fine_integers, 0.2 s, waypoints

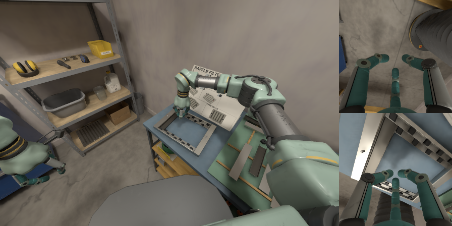R 580 -172 945, 0 0 -100, -74 -67 0, 12, tips 0 -14 146, 12 8 146, -12 7 146. L 331 363 1004, 1 0 -100, -17 -99 0, 34, tips 0 25 147, 22 -12 146, -21 -12 147. Base. Camera 108 -12 1429, 72 -14 -68, -18 -98 0
57996,-17163,94522,-28688,12699,11,1227,0,-1430,14612,1206,779,14621,-1174,718,14582,33147,36252,100393,31283,-2703,82,3393,0,2525,14697,2174,-1248,14642,-2117,-1248,14666,0,0,0

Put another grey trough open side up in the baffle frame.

53192,-22837,94824,-28539,12985,261,1358,0,-1455,14623,1253,797,14635,-1271,761,14605,33153,36168,100422,31295,-2706,84,3381,0,2537,14698,2150,-1241,14695,-2148,-1252,14697,-25,3,0
